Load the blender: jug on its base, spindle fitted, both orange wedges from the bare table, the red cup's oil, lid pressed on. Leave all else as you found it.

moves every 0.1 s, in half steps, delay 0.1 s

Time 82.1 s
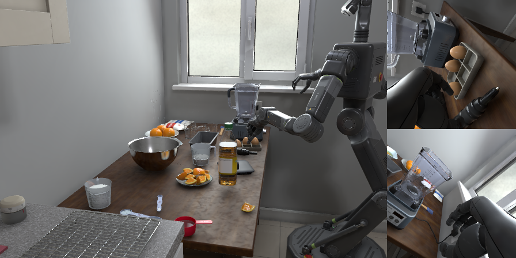C515 R664584795461589525413456520031t515523624i521570626m504570625r487571621l473572609e776579767 L575637705447584512478501402027t515482624i515424625m506456575r490460566l479461560e620593603

R504502501e505498495
Re498500500 L498500500500500500500
L498498500
hold
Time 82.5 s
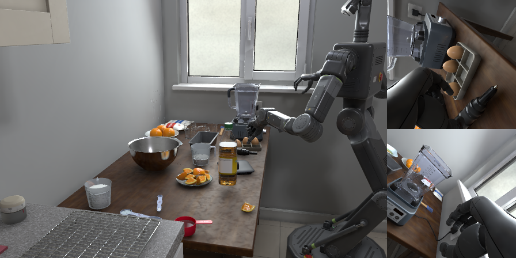C515 R665585795462589525412456520031t515523624i521570626m504570625r487571621l473572609e777578767 L575637705446583513477500403027t515482624i515424625m506456575r490460566l479461560e620593603

hold
R498500498
L498498500
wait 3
L498514500500500502500
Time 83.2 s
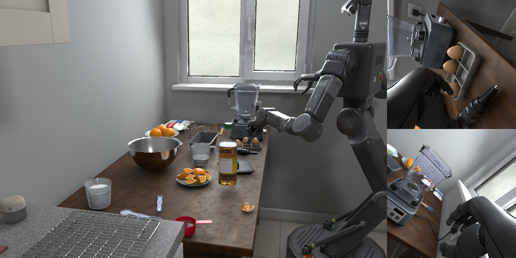C515 R665585795462589525412456520031t515523624i521570626m504570625r487571621l473572609e777579767 L575637705446583513477500403027t515482624i515424625m506456575r490460566l479461560e620593604

L496530501501500504500
L494542501
L494544501
L494544501
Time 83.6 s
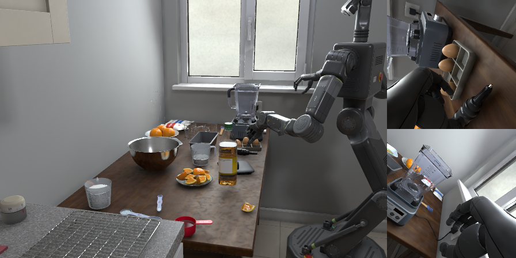C515 R665585795462589525412456520031t515523624i521570626m504570625r487571621l473572609e777579767 L574644705444582513477500403027t515482624i515424625m506456575r490460566l479461560e621595605

L494542501
L494538501
L496530501
L496516501
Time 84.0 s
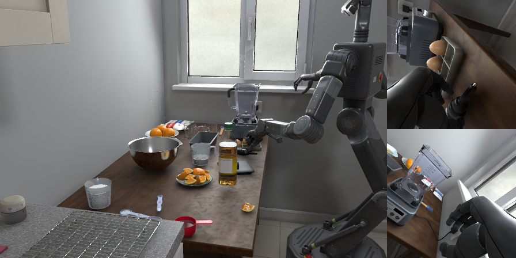C515 R665585795462589525412456520031t515523624i521570626m504570625r487571621l473572609e777579767 L573653705445582513477500403027t515482624i515424625m506456575r490460566l479461560e622596607

hold
hold
L500500500t500497500i500501500
Lt500495500i500504500
hold
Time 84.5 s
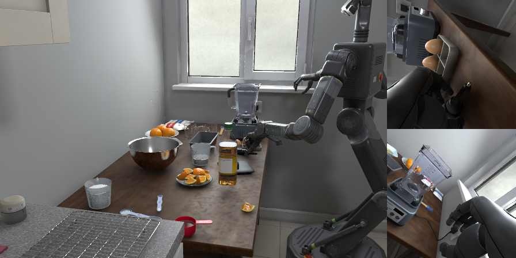C515 R665585795462589525412456520031t515523624i521570626m504570625r487571621l473572609e777579767 L573654705445582513477500403025t515481624i515425625m506456575r490460566l479461560e622596607

Lt500496500
Lt500497500i500503500
Lt500497500
Lt500497500i500503500
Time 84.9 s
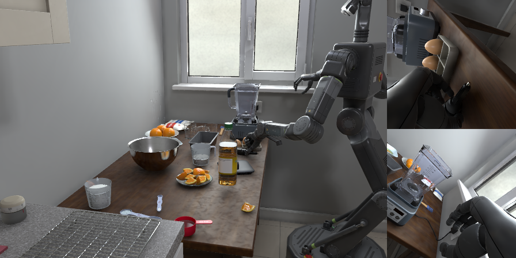C515 R665585795462589525412456520031t515523624i521570626m504570625r487571621l473572609e777579767 L573654705445582513477500403019t515476624i516429625m506456575r490460566l479461560e622596607

Lt500496500i500503500
hold
Lt499496500i499503500
Lt499496500i499503500
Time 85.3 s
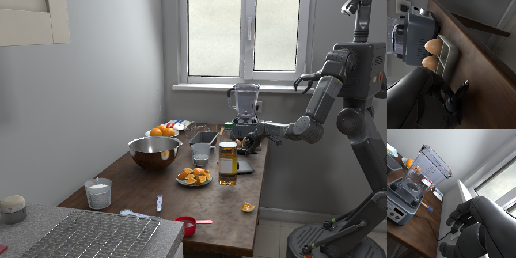C515 R665585795462589525412456520031t515523624i521570626m504570625r487571621l473572609e777579767 L573654705445582513477500403014t516473624i516431625m506456575r490460566l479461560e622596607

Lt499500500i500499500
Lt501496499i501504499m500500498r500500498l500500498
Lt501497499i501504499m500500497r500500497
Lt500496499m500500497l500500497
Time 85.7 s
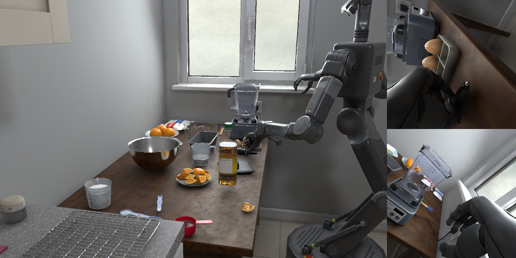C515 R665585795462589525412456520031t515523624i521570626m504570625r487571621l473572609e777579767 L573654705445582513477500403012t515471624i516432625m506456574r490460565l479461559e622596607

Lm500500497r500500497
Lm500500497l501500498
Lm500500497r500499498l500499498
hold
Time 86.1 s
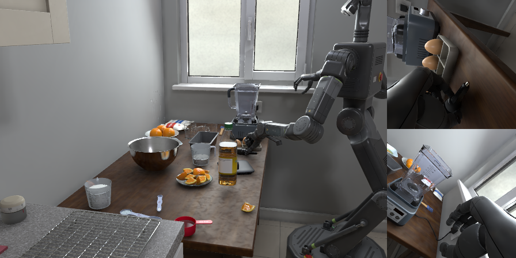C515 R665585795462589525412456520031t515523624i521570626m504570625r487571621l473572609e777579767 L573654705445582513477500403012t515471624i516432625m506456569r490460562l479460556e622596607

hold
L494478501
L486454502r499499499
L481434505e485490495
L481424505i500504499m500500499l501500499e481488495
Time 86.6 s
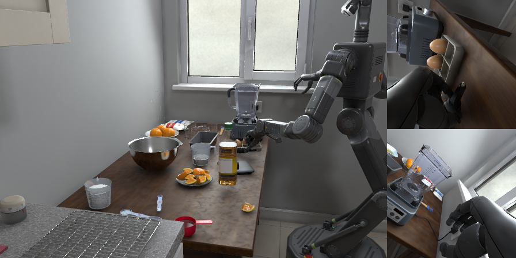C515 R665585795462589525412456520031t515523624i521570626m504570625r487571621l473572609e777579767 L571650706444582513477500403012t515471624i516432625m506456568r490459561l478460555e620595606

L479420506t500495499i500505499r500500499e475482496
L479422506500498500500m500500498r500500498e472480501
L479422510502496500500t501494498i501506499m500499498l500500498
L482418515504492497500t501493498m500499498r500499498
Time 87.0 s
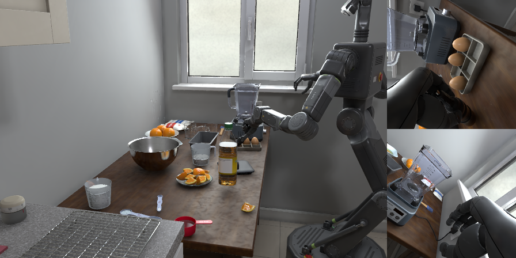C515 R665585795462589525412456520031t515523624i521570626m504570625r487571621l473572609e777579767 L567631707444582512478500402011t515471624i515433625m506456567r490459559l479460554e614591606

L485414521505488493500t500493498m500499498r500499498l500499498
L487408529505482491500i500506499m500500498
L488402537508476488500
L489398544510470486500
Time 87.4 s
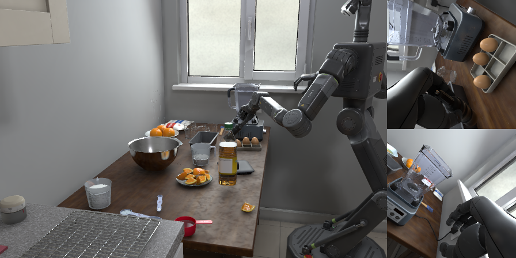C515 R664585795462589525412456520031t515523624i521570626m504570625r487571621l473572609e777579767 L564612712448585510489505401011t516470624i515433625m506455564r490458557l478459552e608590615

L490396546509468484500
L492396548509468484500
L492400546509468484500
L492398546511468484500
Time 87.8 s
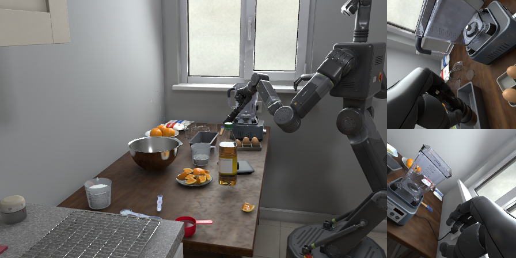C515 R664585795462589525412456520031t515523624i521570626m504570625r487571621l473572609e777579767 L562591722456590505513512402011t516470624i515433625m506455564r490458557l478459552e602588634

L492396546511468484500
L492396546511466484500
L494400546509466484500
L496404545509468484500
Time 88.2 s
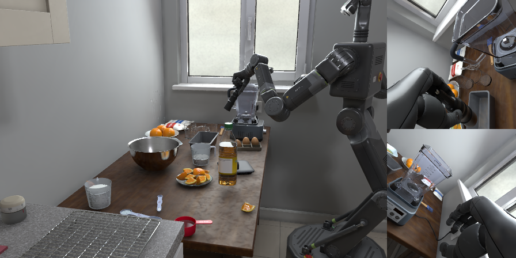C515 R664585795462589525412456520031t515523624i521570626m504570625r487571621l473572609e777579767 L561569732467594503539516409011t515470624i515433625m506455564r490458557l478459552e596578656

L498408549512468486500e482432584
L503414552512468486500t499494499i501507499r500499499e474418563
L508424556509468484500e472406548
L510430559509468484500e477402543
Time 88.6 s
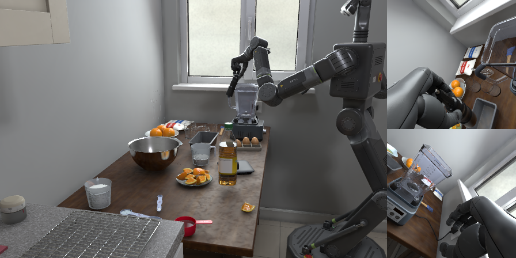C515 R664585795462589525412456520031t515523624i521570626m504570625r487571621l473572609e777579767 L561550743478597503562517423011t515471624i515433625m506455564r490457557l478459552e591561670

L515440564512468486500t500492498i501508498e487406543
L522448567512468486500e498408545
L529458572511468484500e511414551
R499498496 L532468578511466484500e521416553
